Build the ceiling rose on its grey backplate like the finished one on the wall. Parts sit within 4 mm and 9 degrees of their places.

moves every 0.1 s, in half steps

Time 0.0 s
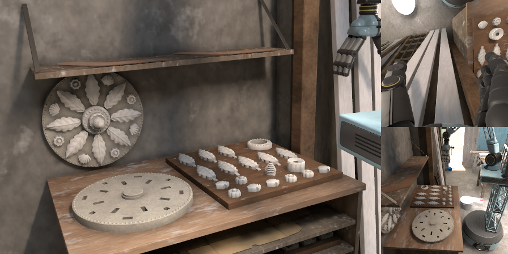C515 R649550600500600500403500476152t500408676i530590678m500590678r470590678e659416505

hold
B496500503
B487500510
B475500520
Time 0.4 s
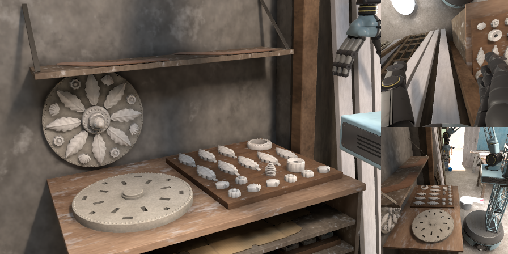C515 R647550598500600500403500475152t500408676i530590678m500590678r470590678e659416503

B462499530
R497498496 B451498538
B442498544
R499498497 B436497548
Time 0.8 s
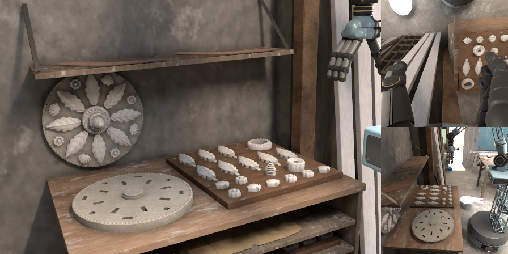C515 R635550576500600500407500464152t500408676i530590678m500590678r470590678e658416486

B433497551
B433497551
B435497548
B440497546
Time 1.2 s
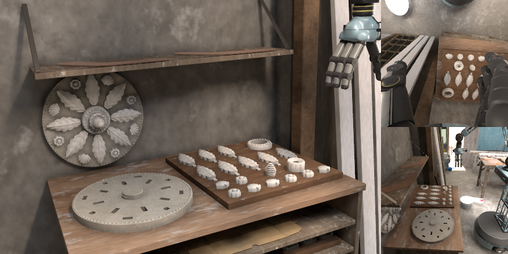C515 R623550546500600500413500451152t500408676i530590678m500590678r470590678e659416460

B448498539
B458499530
B470499522
R501502503 B484499513
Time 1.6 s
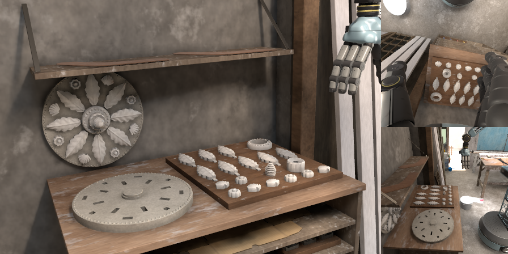C515 R620550529500600500417500444152t500408676i530590678m500590678r470590678e662416443

R501502503 B498500508
B514500513
B530500528
R493500501 B544501544
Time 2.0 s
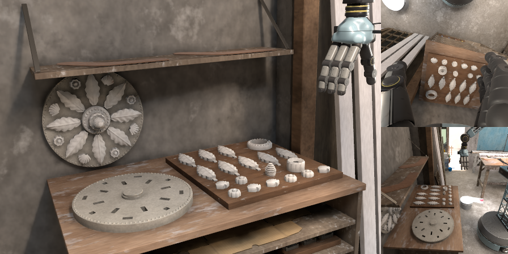C515 R608550531499600500420500440152t500408676i530590678m500590678r470590678e658416446

B554502556
B560503561
B561503561
B558503557
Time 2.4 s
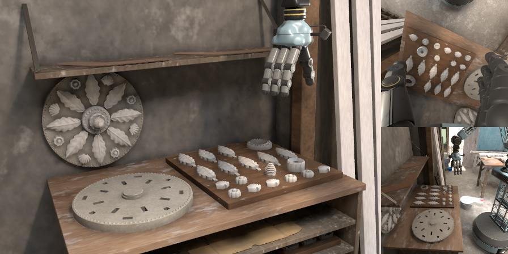C515 R568550536500600500432500427152t500408676i530590678m500590678r470590678e632416461

B551502550
B539502539
B525501525
R505498498
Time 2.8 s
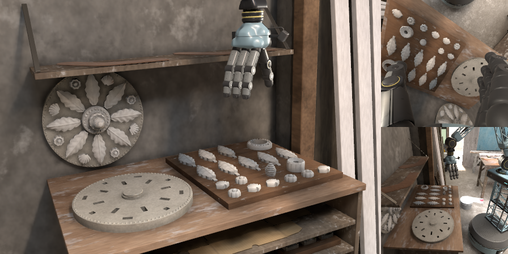C515 R544550536500600500439500421152t500408676i530590678m500590678r470590678e613416469

R506498501
hold
hold
hold
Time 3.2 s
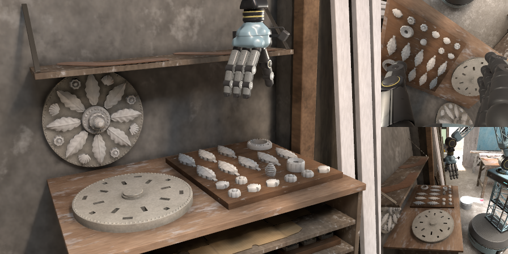C515 R544550537500600500439500421152t500408676i530590678m500590678r470590678e613416469

hold
hold
Ri500504499r500504499
Ri500514494r500514494
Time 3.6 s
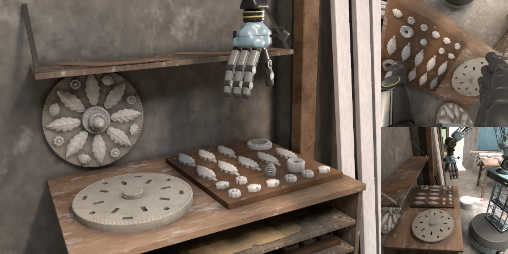C515 R545550537500600500439500421152t500408676i530593677m500590678r470593677e613416469

Ri500522488r500522488
Ri500521487r500521487
Ri500516489r500516489
Ri500515489r500515489
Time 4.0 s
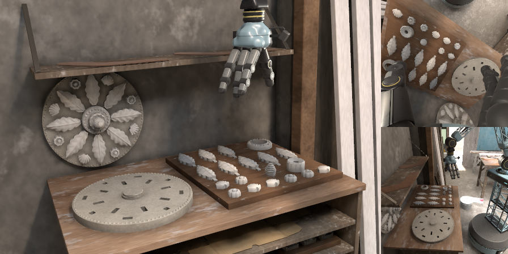C515 R545550537500600500439500421152t500407676i530616664m500590678r470616664e613416469

hold
hold
R499514502t500501500
R494526506t500504500m500496500
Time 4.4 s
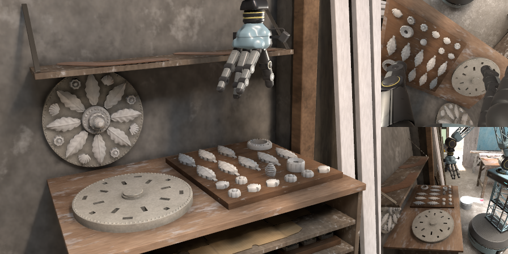C515 R545552537500600500439500421152t500408676i530624657m500590678r470624657e612417469

R487536516502504501500t500507500m500493500
R479536527504506502500t500510500m500490500
R470536536504508505500t500511500m500490500
R464536542504508505500t500510499m500490499
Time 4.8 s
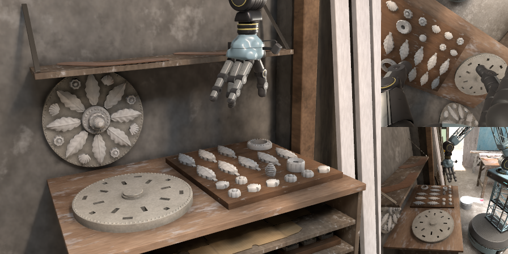C515 R539559543498600502435500424135t500420676i530624657m500578679r470624657e608420476

R460538545506508506500t500508499m500490499
R461540547507508504500t500506500m500489500
R459542546506510506500t500506500m500489500
R459542548506510506500t500507500m500489500
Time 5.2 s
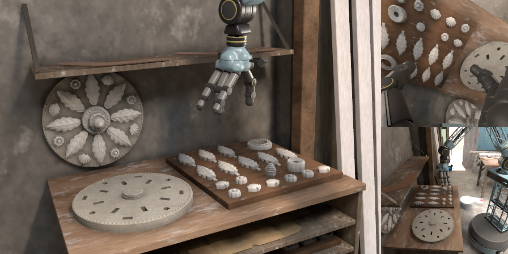C515 R531568553495600505430501428114t500427676i530624657m500564678r470624657e602427485

R460544549506510506500t500508500m500489500
R459546546506508506500t500508500m500489500
R459550546506508506500t500508500m500488500
R461552547506508506500t500509500m500488497
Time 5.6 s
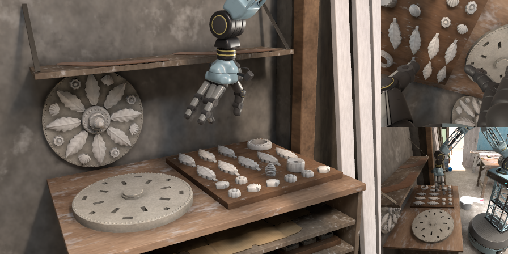C515 R523577563493599509426501433092t500436676i530624657m500551678r470624657e594435494

R461554547506510506500t500509500m500488492
R461556547506510506500t500509500m500489487
R459560548506510506500t500509500m500495493
R459564546505508507500t500509500m500496493
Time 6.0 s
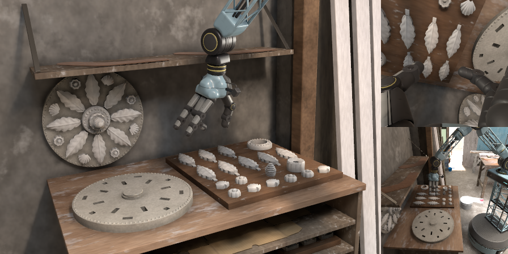C515 R514589572490599513421500438069t500446676i530624657m500538667r470624657e586446501

R459568546507508508500t500509496m500497494
R461568547508508506500t500510490
R459568548506508506500t500511486
R459568548505510507500t500510488m500499499
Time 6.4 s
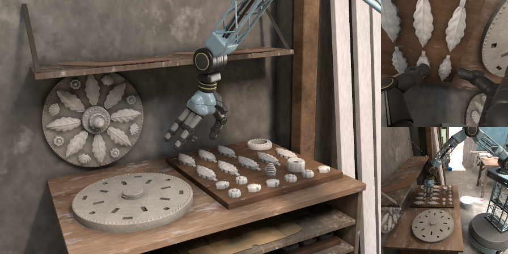C515 R506602581488598516418499442054t500457668i530624657m500535661r470624657e578459509

R463566548505510507500t500506499i500498502m500495498r500498502
R461562547505508507500t500496504i500501499m500501500r500501499
R460552545505508507500t500498499m500501500
R463542544506508506500t500501494i500501499r500501499
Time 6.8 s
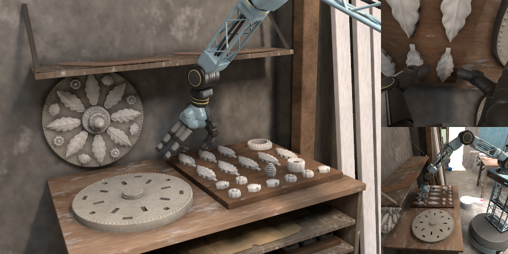C515 R497616592484597520414496449050t500461664i530623658m500534660r470623658e572473515

R469532538506508506500i500502498r500502498
R472528531504506505500
R481520524503504504500
R486510518503502504500
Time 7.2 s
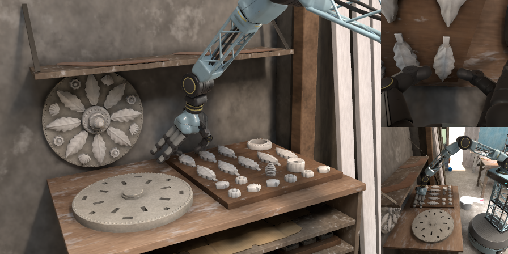C515 R492621598483596522412496452048t500463659i530623659m500534660r470623659e567483517

R492504511503502504500
R494500506
hold
hold
R500498500
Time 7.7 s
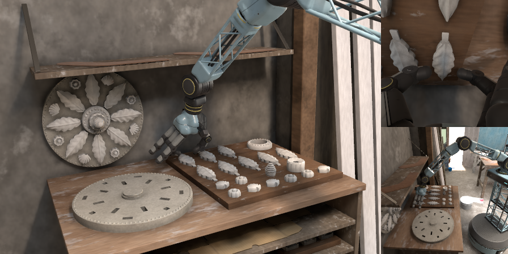C515 R491621599482595523412495453048t500463659i530623659m500534660r470623659e567484518

hold
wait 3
R498500499
hold
hold
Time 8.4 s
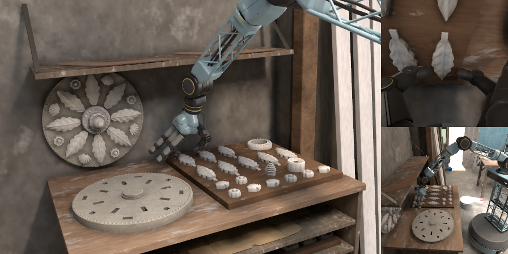C515 R491621599482595523412495453048t500463659i530623659m500534660r470623659e567484518

hold
R503510499
R505520498
R505526498
R503522499
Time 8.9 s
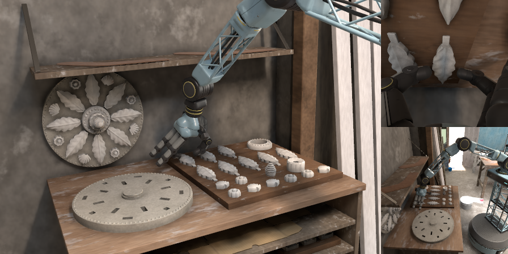C515 R492624599482595523412495453048t500463659i530623659m500534660r470623659e567486518

R501518498
R498514499t500500499i500502498m500499500r500502498
R500508500t500504499m500495500
R500504500t500507499
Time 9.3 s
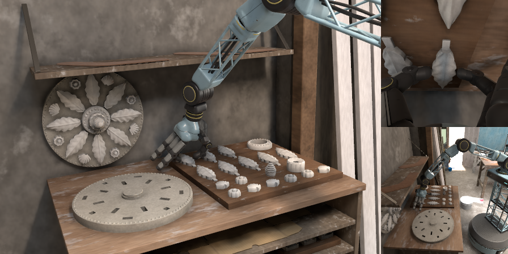C515 R491627599482595524412495453046t500464658i530622659m500533660r470622659e566488519

Rt500503500m500495499
Rt500502500m500498500
Rt500505499i500501499m500493498r500501499
Rt500509497i500498502m500488495r500498502
R502500501t500511496i500494505m500483493r500494505
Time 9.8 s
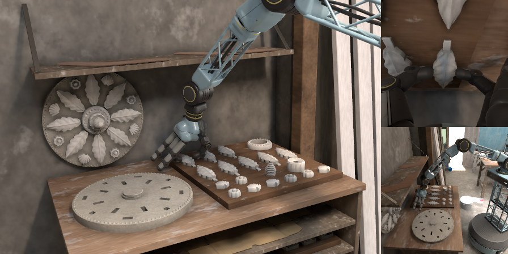C515 R491627599482595524412495453042t500467658i530620661m500531661r470620661e566488518

R500496500t500511496i500492506r500492506
R500486500i500491506r500491506
R500476500t500508497i500494504m500488495r500494504
R500468500t500506498i500498501m500492497r500498501
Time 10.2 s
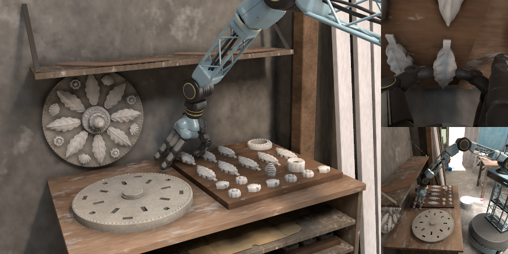C515 R491624599482595524412495453041t500467658i530606672m500531661r470606672e566486518

R500470500
R500482500t500507497i500503498m500490496r500503498
Rt500508497m500489495
Rt500509497m500487495
R500498500t500510496m500486494
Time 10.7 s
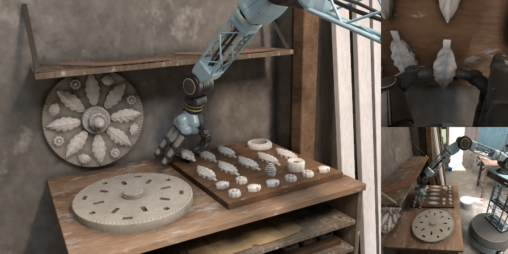C515 R491621599482595523412495453041t500467659i530604673m500531661r470604673e567483518

R500498500500502500500t500511495m500483493
R499496497
R498496492498506499500
R494494481497514501500
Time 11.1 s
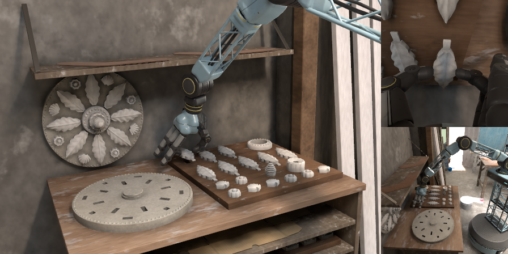C515 R491621599482596523411495455041t500467659i530604673m500531661r470604673e567483517

R489492465496526500500
R483492443494544499500
R476492422492560498500
R471492410492570498500
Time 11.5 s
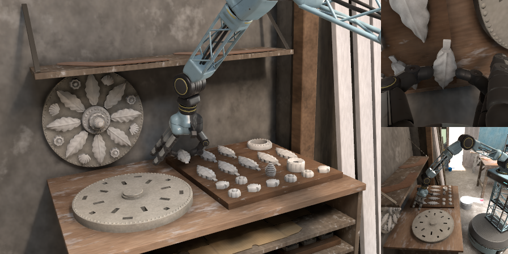C515 R488619588489597523402493482041t500467659i530604673m500531661r470604673e557479507

R471490405492572498500
R471492405495574497500
R473494406497574496500
R471496405499574497500
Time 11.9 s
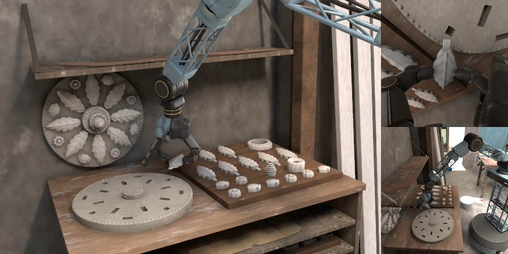C515 R483618569502598522406494535041t500467659i530604673m500531661r470604673e542476488

R471498405502574496500
R471500405506572497500
R470504407507568495500
R474508421506560497500
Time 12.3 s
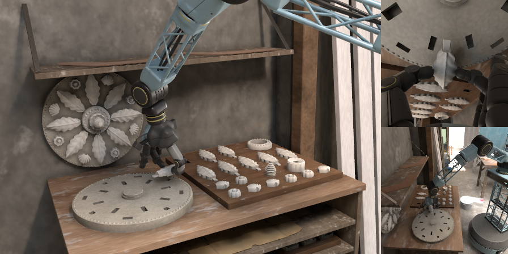C515 R478618549514597520436494576041t500467659i530604673m500531661r470604673e529479468

R482510440506548497500e460530434
R492514464505530498500e472526458
R495518479503514499500
R499512493
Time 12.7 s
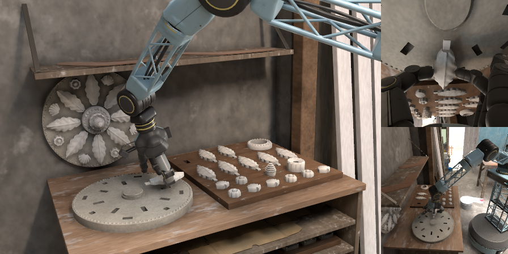C515 R475621540520596520456491589041t500467659i530604673m500531661r470604673e523484459

hold
R498500499500500500500
R500500500
hold
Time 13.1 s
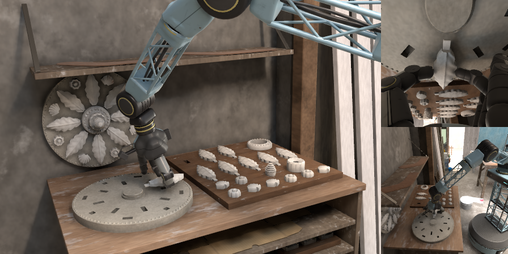C515 R475622540521596520457491590041t500467659i530604673m500531661r470604673e523485459

hold
R502498501
hold
R504498502
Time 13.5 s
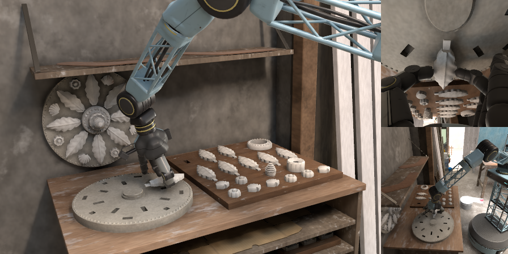C515 R475622540521596520457491590041t500467659i530604673m500531661r470604673e523485459

R502498501
hold
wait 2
R498500499t500509496m500487496
R498502499t500508497m500490497
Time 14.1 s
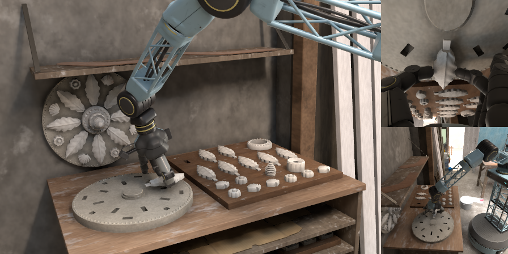C515 R475621540521596520457491590041t500467659i530604673m500531661r470604673e523485459

R498504499t500507497m500492497
R498506499t500506497m500493497
R498508499t500505497m500494497
R500510500t500504498i500505497m500494498r500505497
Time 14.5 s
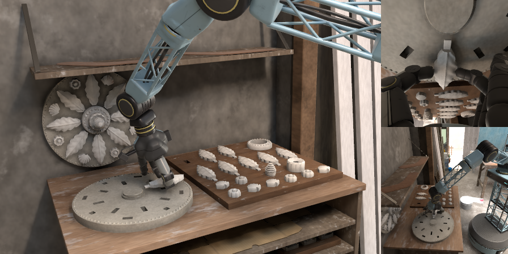C515 R475623540521596519457491590041t500468658i530604673m500532661r470604673e523486459

R500512500i500506496m500494498r500506496
R500512500i500507495r500507495
R500512500t500503499i500506496m500495498r500506496
R500512500i500506495r500506496
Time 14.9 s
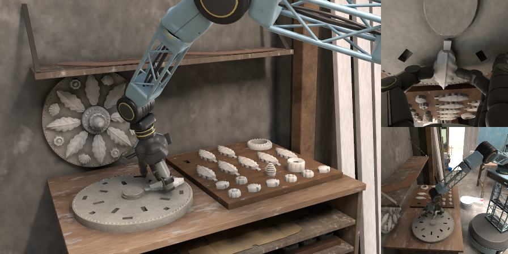C515 R475625540521596519457491590042t500467658i530608670m500532661r470608670e522487460

Ri500506495r500506495
Ri500505496
Rr500503497
hold
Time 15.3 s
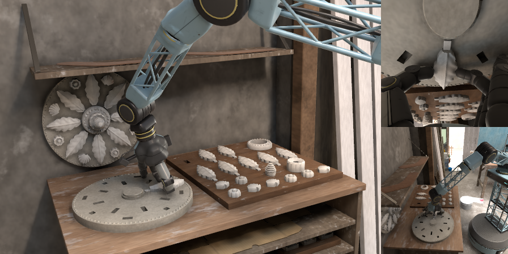C515 R475626540521596519457491590042t500467658i530609669m500532661r470610669e522488460

Ri500506495r500507495
hold
R500500500
hold
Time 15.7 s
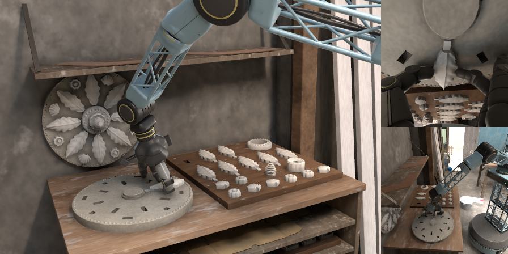C515 R475626540521596519457491590042t500467658i530610669m500532661r470615665e522488460

hold
Rt500501499i500503498m500498499
R498500499t500500499i500501500m500499500r500499501
Rt500499500m500501500
R500496500
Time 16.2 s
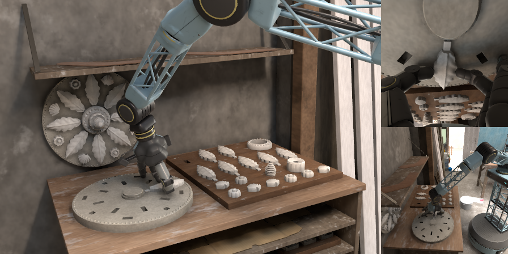C515 R475626540521596519457491590042t500467658i530610669m500532661r470615665e522488460

R504484505500498500500t500497501i500501499m500502500r500501499
R508468511498494499500t500498500i500508494m500501499r500505496
R516462529496480500500t500496501i500511492m500502500r500507494
R527464551495466502500i500511491r500507494
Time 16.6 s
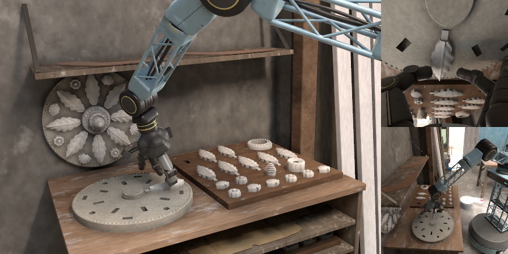C515 R477620544519596520448493585046t500464658i530619662m500534661r470620661e524484462

R542476574495454502500i500507494r500505496
R549484587494444503500i500504496
R551494593496436503500i500505496r500504496
R553498596498434504500i500505496
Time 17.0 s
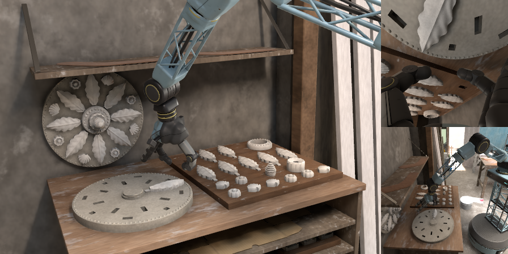C515 R486618562508597522418494557049t500463659i530622659m500535661r470624658e535476476

R551502595501434503500
R553504596504436502500i500501499
R553506596504438502500i500501499
R552508593504440502500
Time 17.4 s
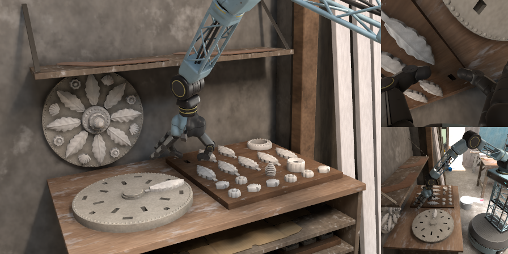C515 R496619581497597525401493514049t500463659i530623658m500535661r470625657e550473495

R550508590503442499500
R547510586503442499500
R544512583501444498500
R545514578499450497500
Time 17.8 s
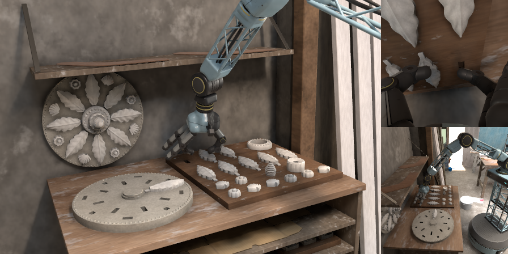C515 R505621599488597523404495474049t500463659i530623658m500535661r470625657e567477514

R535512566498458499500
R525512547498468499500
R515508531498480499500
R508506515500490500500
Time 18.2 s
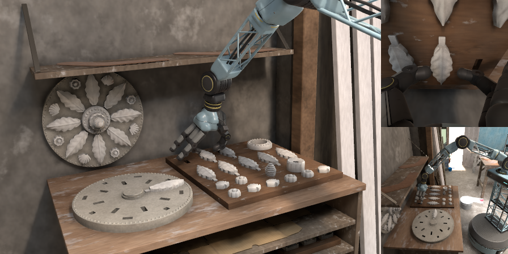C515 R510623608485597519411495455049t500463659i530623658m500535661r470625657e579484525

R503502506500496500500
hold
R500500500
hold
hold
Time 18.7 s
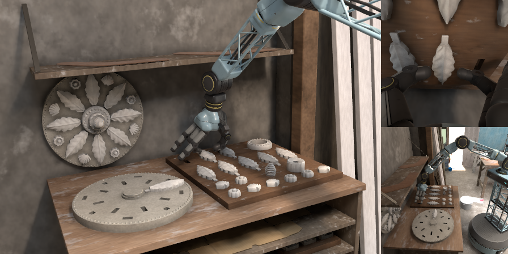C515 R510623609485597519412495454049t500463659i530623658m500535661r470625657e580485526

R500506500
R498514499501500503500
R500518500
R500516500
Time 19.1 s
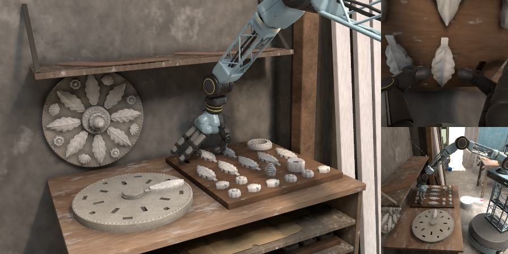C515 R510626609484597519412494454049t500463659i530623658m500535661r470625657e580486526

R500512500
R502510501t500502499m500499499
Rt500505499m500495499
R502506501
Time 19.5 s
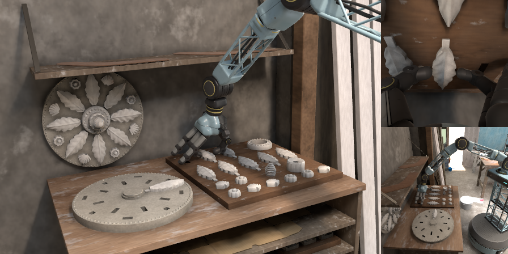C515 R510627609484597520412495454044t500465658i530623658m500532660r470625657e580488527

hold
Rt500497501m500495500
Rt500505499i500500499m500494498r500498502
Rt500509498i500497503m500489496r500494505
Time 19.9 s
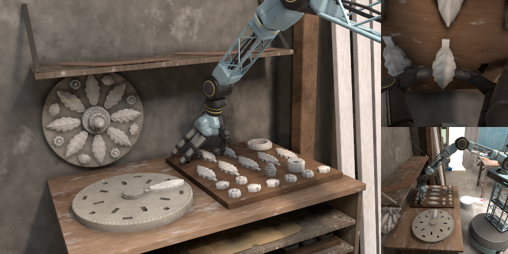C515 R510627609484597520412495454042t500465658i530622660m500530661r470624658e579488527

R500500500t500513496i500493506m500485493r500493506
R500496500i500492506r500492506
R500490500i500491507r500492506
R500484500t500509497i500493505m500488495r500492506
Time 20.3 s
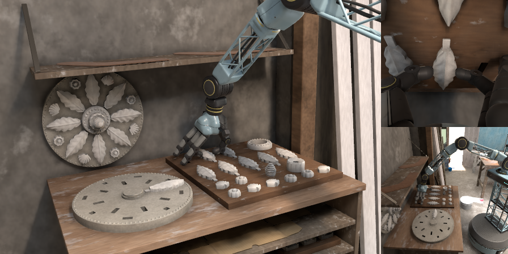C515 R510626609484597519412495454041t500467659i530613667m500531661r470614665e580487527

R498480499t500506498i500493505m500492497r500492505
R500482500i500496503r500492505
R500486500t500507497i500497502m500491496r500492505
Rt500508497i500499500m500490496r500492505
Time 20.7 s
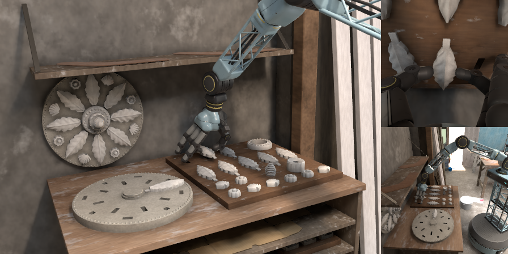C515 R510623609484597519412494454041t500467659i530607671m500531661r470605671e581485526

Rt500509496m500488495r500492505
Rt500510496m500486494r500493504
Rt500511495m500484493
R499498497m500483493r500498501
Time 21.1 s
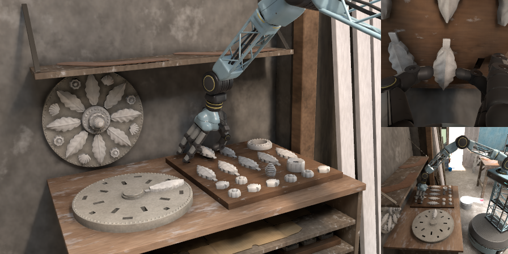C515 R510623609484597519412494454041t500467659i530602674m500531661r470597676e581485526

R496496491
R486490479502500501500r500499500
R472484463505500503500
R450480440507500504500
